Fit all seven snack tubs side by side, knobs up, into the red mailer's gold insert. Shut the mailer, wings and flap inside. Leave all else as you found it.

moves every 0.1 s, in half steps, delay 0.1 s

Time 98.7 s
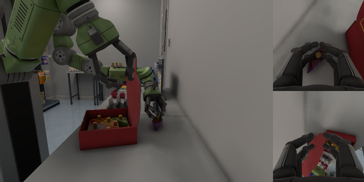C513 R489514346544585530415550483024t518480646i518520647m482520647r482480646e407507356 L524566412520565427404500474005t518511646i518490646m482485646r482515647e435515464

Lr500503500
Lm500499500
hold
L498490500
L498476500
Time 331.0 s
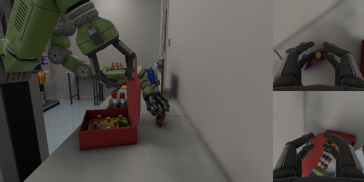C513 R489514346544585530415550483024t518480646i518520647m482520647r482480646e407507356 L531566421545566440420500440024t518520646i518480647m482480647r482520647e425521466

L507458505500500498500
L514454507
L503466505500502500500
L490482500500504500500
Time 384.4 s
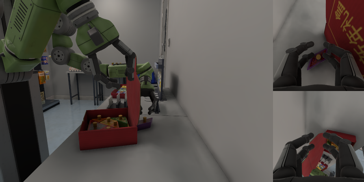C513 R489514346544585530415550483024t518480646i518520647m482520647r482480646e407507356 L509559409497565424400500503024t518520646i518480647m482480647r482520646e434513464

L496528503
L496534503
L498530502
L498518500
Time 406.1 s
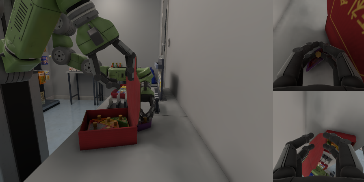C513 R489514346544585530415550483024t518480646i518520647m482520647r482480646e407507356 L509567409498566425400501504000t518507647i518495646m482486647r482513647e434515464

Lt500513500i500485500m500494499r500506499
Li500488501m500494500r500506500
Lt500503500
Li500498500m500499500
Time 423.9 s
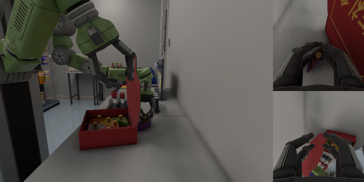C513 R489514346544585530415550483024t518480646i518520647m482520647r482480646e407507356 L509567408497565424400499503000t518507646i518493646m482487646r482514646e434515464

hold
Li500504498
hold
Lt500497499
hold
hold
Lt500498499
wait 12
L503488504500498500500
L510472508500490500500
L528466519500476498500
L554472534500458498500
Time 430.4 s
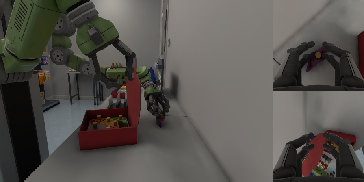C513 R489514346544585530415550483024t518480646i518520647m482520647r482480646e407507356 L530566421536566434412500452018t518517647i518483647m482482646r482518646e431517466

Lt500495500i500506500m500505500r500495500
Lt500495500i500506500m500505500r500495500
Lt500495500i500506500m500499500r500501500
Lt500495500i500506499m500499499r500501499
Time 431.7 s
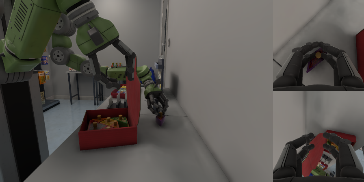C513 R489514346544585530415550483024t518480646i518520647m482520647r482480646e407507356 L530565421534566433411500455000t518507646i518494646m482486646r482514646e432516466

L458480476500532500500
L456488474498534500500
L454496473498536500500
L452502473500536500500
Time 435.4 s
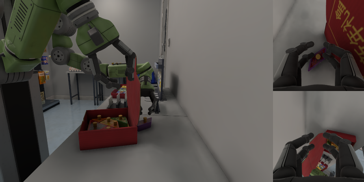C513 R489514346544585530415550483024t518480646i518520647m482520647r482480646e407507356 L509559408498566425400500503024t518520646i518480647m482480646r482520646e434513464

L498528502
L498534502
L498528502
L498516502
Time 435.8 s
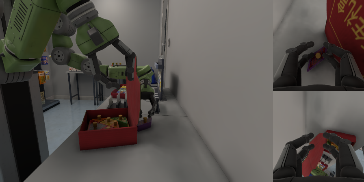C513 R489514346544585530415550483024t518480646i518520647m482520647r482480646e407507356 L509564408498566425400500503024t518520646i518480647m482480646r482520646e434514464

hold
hold
hold
Lt500496500i500505500m500504500r500495500
hold
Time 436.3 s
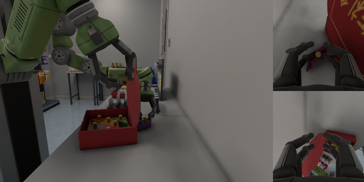C513 R489514346544585530415550483024t518480646i518520647m482520647r482480646e407507356 L509566409498566425400500503024t518520646i518480647m482480646r482520646e434515464

Lt500496500i500505500m500504500
Lt500496500i500505500m500505500r500495500
Lt500496500i500505500r500495500
Lt500496500i500505500m500502500r500498500
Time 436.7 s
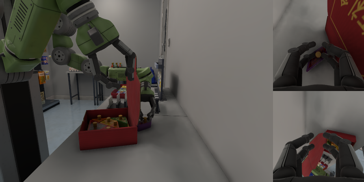C513 R489514346544585530415550483024t518480646i518520647m482520647r482480646e407507356 L509566409498566425400500503014t518516646i518485647m482484647r482515647e434515464

Lt500496500i500505500m500499500r500501500
Lt500496500i500505500
Lt500496500i500505500
Lt500496501i500505500
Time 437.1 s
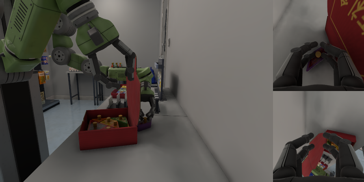C513 R489514346544585530415550483024t518480646i518520647m482520647r482480646e407507356 L509566409498566425400500503004t518510646i518491647m482484647r482516647e434515464

Lt500496501m500501500
Lt500499500i500502499m500503499r500497499
L502490502500498500500t500495497i500509496m500509497r500490497
L507476505500492500500i500508497m500508498r500491498
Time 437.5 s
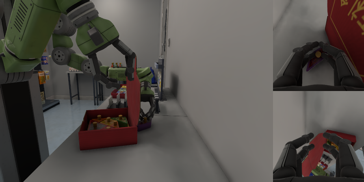C513 R489514346544585530415550483024t518480646i518520647m482520647r482480646e407507356 L509566409498566425400500503000t518507648i518494647m482484647r482516647e434515464

L519468515500484500500t500496498
L535472524500474500500
L547480531500466500500
L554490534500460500500i500506497
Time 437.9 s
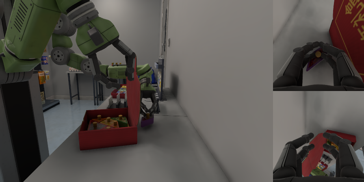C513 R489514346544585530415550483024t518480646i518520647m482520647r482480646e407507356 L514561411506566425400500492000t518507647i518495647m482485647r482513647e433514465

L554500536500460498500
L554508534500462498500
L542520528500468500500t500497498
L526530517500478500500i500505498
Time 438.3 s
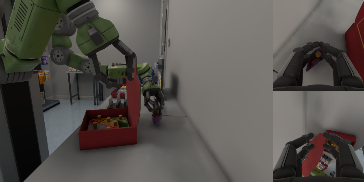C513 R489514346544585530415550483024t518480646i518520647m482520647r482480646e407507356 L526561418526566429406500465000t518507647i518495647m482485647r482513647e432515466

L510528508500488498500
L503514504500494498500
hold
hold
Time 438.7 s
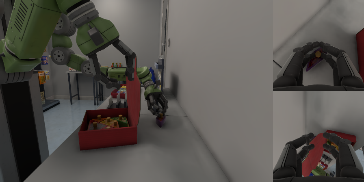C513 R489514346544585530415550483024t518480646i518520647m482520647r482480646e407507356 L530566421534565432411499455000t518508646i518495647m482485647r482513647e432517467

Lt500497499
hold
Lt500499499i500502498m500506498r500495498
Lt500505500i500494500m500501499r500500499
Lt500512500i500486500m500496499r500505499
Lt500513500i500484500m500495499r500506499
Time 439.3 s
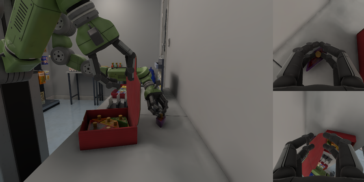C513 R489514346544585530415550483024t518480646i518520647m482520647r482480646e407507356 L530566421534565432411500455000t518509646i518494646m482485647r482514647e432517467

Lt500509500m500495500r500506500
Lt500503500i500494500r500504500
L498490500r500501500
L498474500
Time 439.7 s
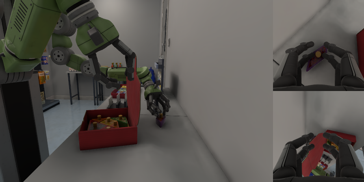C513 R489514346544585530415550483024t518480646i518520647m482520647r482480646e407507356 L530566421534565432411500455026t518521646i518479646m482480646r482520646e432517467

L498464500502498500500
L498466498502496500500t500499500i500501500
L498476498
hold
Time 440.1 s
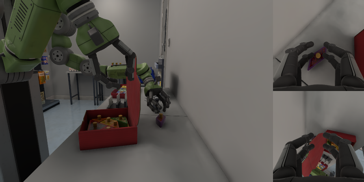C513 R489514346544585530415550483024t518480646i518520647m482520647r482480646e407507356 L530560421535566433412500453026t518521646i518479646m482480647r482520646e431515466

hold
hold
hold
L500512500
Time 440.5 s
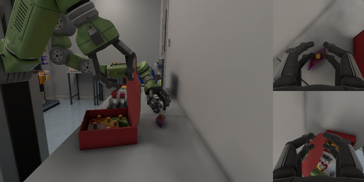C513 R489514346544585530415550483024t518480646i518520647m482520647r482480646e407507356 L530559421535566434412500453024t518520646i518480646m482480647r482520646e431515466

L500528500
L500534500
L498528500
L498516500
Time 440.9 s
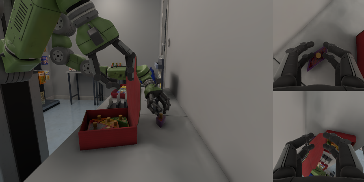C513 R489514346544585530415550483024t518480646i518520647m482520647r482480646e407507356 L531565421535566433412500453024t518520646i518480646m482480647r482520646e431516466

hold
hold
hold
Lt500496500i500504500m500505500r500495500
hold
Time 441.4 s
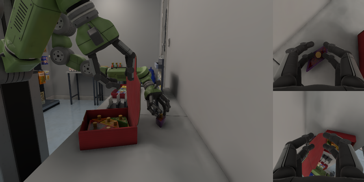C513 R489514346544585530415550483024t518480646i518520647m482520647r482480646e407507356 L530566421535566434412500453024t518520646i518480646m482480647r482520646e431517466

Lt500496500i500504500m500505500
Lt500496500i500504500m500505500r500495500
Lt500496500i500504500m500505500r500495500
Lt500496500i500504500m500501500r500500499
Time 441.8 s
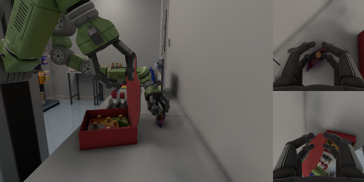C513 R489514346544585530415550483024t518480646i518520647m482520647r482480646e407507356 L530566421535566434412500453014t518515646i518485646m482485647r482515647e431517466

Lt500496500i500504500r500501499
Lt500496500i500504500m500500499
Lt500496500i500504500
Lt500496500i500504500
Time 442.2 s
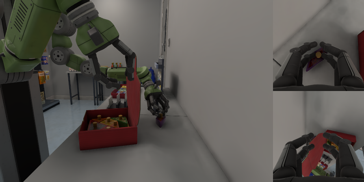C513 R489514346544585530415550483024t518480646i518520647m482520647r482480646e407507356 L530566421535566434412500453004t518510646i518490646m482485647r482516646e431517466

Lt500496500i500504500r500501500
Lt500496500i500504500
Lt500499499i500503499m500504499r500497499
Lt500495497i500508496m500510496r500490497
L498492500500502500500t500497498i500505497m500507498r500493498
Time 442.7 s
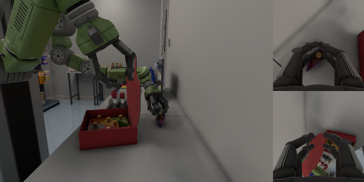C513 R489514346544585530415550483024t518480646i518520647m482520647r482480646e407507356 L530566421535566434412500453000t518506646i518493647m482485647r482516646e431517466

L496480499500506500500r500494499
L487472495500512498500t500497499r500495499
L473470485500522500500
L459476478500530500500
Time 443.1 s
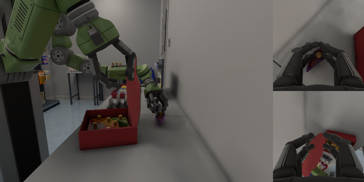C513 R489514346544585530415550483024t518480646i518520647m482520647r482480646e407507356 L529563420531566431409501459000t518506646i518493646m482486646r482516647e432516466

L456484472500534500500
L452494473500534500500
L452498473500534500500
L451504471500534500500
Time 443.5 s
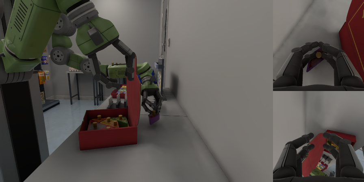C513 R489514346544585530415550483024t518480646i518520647m482520647r482480646e407507356 L519560414515566426402501481000t518506646i518493646m482486646r482516647e433514466

L453512471500532500500
L461520477500526502500
L475528489498514502500t500498499
L487524496498506500500
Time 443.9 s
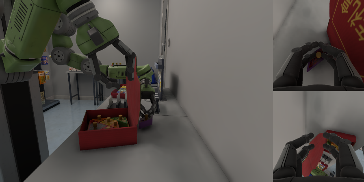C513 R489514346544585530415550483024t518480646i518520647m482520647r482480646e407507356 L510564408499566425400500502000t518506646i518493646m482486646r482516647e434514464

L496512499
L498500500i500504499
hold
hold
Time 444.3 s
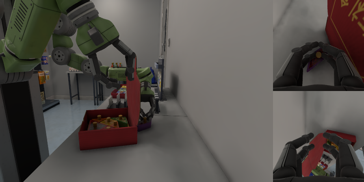C513 R489514346544585530415550483024t518480646i518520647m482520647r482480646e407507356 L509566408498566425400500503000t518506646i518493646m482486646r482516647e434515464

hold
Lt500499499i500502498m500504498r500496498
Lt500505500i500496499m500500499r500499499
Lt500512500i500489500m500495500r500503500
Lt500513500i500487501m500494500r500504500
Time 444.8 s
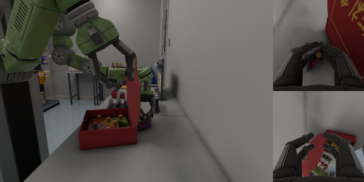C513 R489514346544585530415550483024t518480646i518520647m482520647r482480646e407507356 L509566408498566425400500503001t518509646i518492645m482485646r482516646e434515464

Lm500494500r500504500
Lt500504500m500497500
hold
hold
L498488500
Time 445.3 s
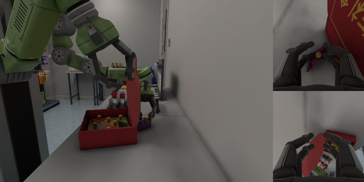C513 R489514346544585530415550483024t518480646i518520647m482520647r482480646e407507356 L509566408498566425400500503024t518520646i518480647m482480646r482520646e434515464

L498470500e500496500
L501456504e502492502
L502456512498500500500e505490503
L502470510
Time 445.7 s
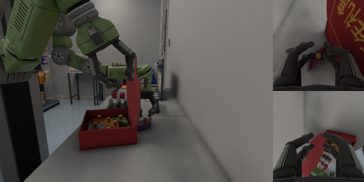C513 R489514346544585530415550483024t518480646i518520647m482520647r482480646e407507356 L509561408498566425400500503024t518520646i518480647m482480646r482520646e434514464

L495498497500502502500
L492512489502502502500
L495508493502500500500
hold
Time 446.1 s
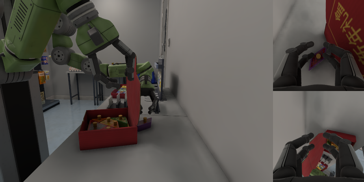C513 R489514346544585530415550483024t518480646i518520647m482520647r482480646e407507356 L509559409497565424400500503024t518520646i518480647m482480646r482520646e434513464

hold
hold
L498514500
L498530500
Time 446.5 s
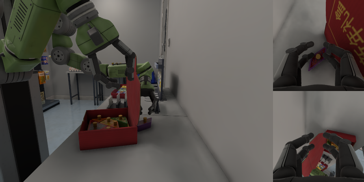C513 R489514346544585530415550483024t518480646i518520647m482520647r482480646e407507356 L509559408498566425400500503024t518520646i518480647m482480646r482520646e434513464

L498534500
L498528502
L498516502
hold
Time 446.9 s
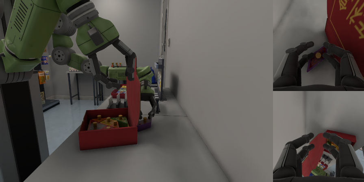C513 R489514346544585530415550483024t518480646i518520647m482520647r482480646e407507356 L509566408498566425400500503024t518520646i518480647m482480646r482520646e434515464

L498498500
hold
Lt500498500i500503500m500502500r500498500
Lt500496500i500505500m500504500r500496500
Li500505500r500496500
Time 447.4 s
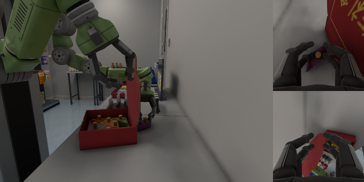C513 R489514346544585530415550483024t518480646i518520647m482520647r482480646e407507356 L509566408498566425400500503024t518520646i518480647m482480646r482520646e434515464

Lt500496500i500505500m500504500r500496500
Lt500496500i500505500m500504500r500496500
Li500505500m500504500r500496500
Lt500496500i500505500m500501500r500495500
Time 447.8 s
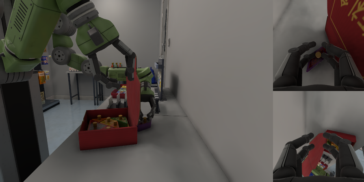C513 R489514346544585530415550483024t518480646i518520647m482520647r482480646e407507356 L509566408498566425400500503013t518515646i518486647m482484646r482516646e434515464

Lt500496501i500505500m500499500r500501500
Li500505500r500501500
Lt500496501i500505500
Lt500495500i500504500
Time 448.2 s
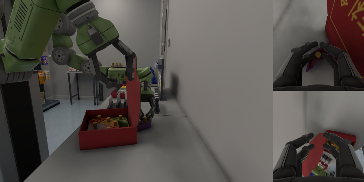C513 R489514346544585530415550483024t518480646i518520647m482520647r482480646e407507356 L509566408498566425400500503003t518510647i518492647m482484647r482515647e434515464

Lt500498499i500503499m500504499r500496499
L498496502t500494497i500508496m500510497r500490497
L503482504500496500500t500497499i500502499m500505500r500494500
L512468508500488500500t500496499i500505499m500503499r500496499
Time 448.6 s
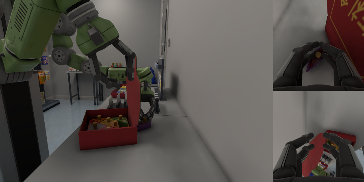C513 R489514346544585530415550483024t518480646i518520647m482520647r482480646e407507356 L509566408498566425400500503000t518507647i518494647m482485646r482514647e434515464

L528466519500478500500t500496498i500506498m500504498r500495498
L545474530500468500500t500496498
L552486536500462500500
L554496536500460498500r500496498
